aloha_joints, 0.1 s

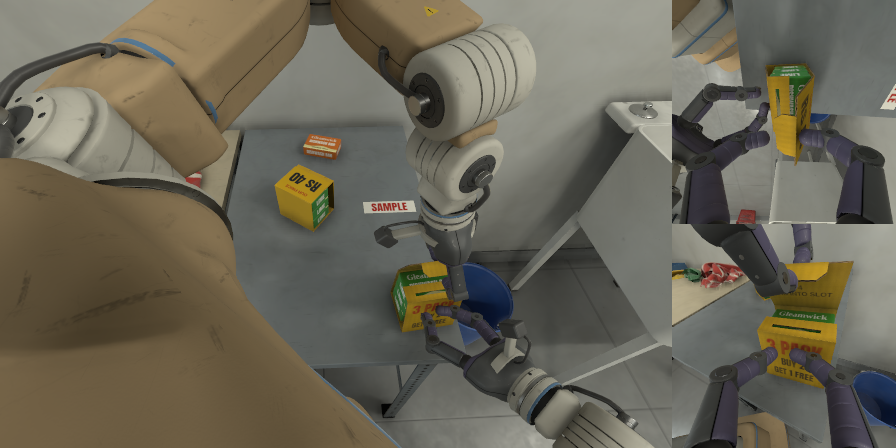R joints 28 9 -53 92 -43 -17 129, 319 136 875, 9 91 -41, 97 -17 -15, 13, tips 0 -16 146, 0 14 146. L joints 107 28 -106 128 -71 -6 70, 345 170 941, 18 -10 -98, 47 88 0, 30, tips 0 24 130, 0 -23 131. Torso joints 512. Base. Head 53 51. Camera 66 61 1376, 37 50 -78, 80 -60 0
[1.859, 0.488, -1.847, 2.226, -1.238, -0.102, 1.230, 0.24, 0.000, 0.024, 0.130, 0.000, -0.023, 0.131, 0.485, 0.150, -0.929, 1.598, -0.753, -0.292, 2.249, 0.10, 0.000, -0.016, 0.146, 0.000, 0.014, 0.146, 0.512, 0.000, 0.000, 0.000, 0.930, 0.896]

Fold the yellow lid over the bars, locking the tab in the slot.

[1.810, 0.445, -1.851, 2.216, -1.219, -0.142, 1.261, 0.23, 0.000, 0.024, 0.130, 0.000, -0.023, 0.131, 0.483, 0.151, -0.929, 1.597, -0.752, -0.290, 2.247, 0.12, 0.000, -0.015, 0.146, 0.000, 0.016, 0.146, 0.512, 0.000, 0.000, 0.000, 0.929, 0.896]
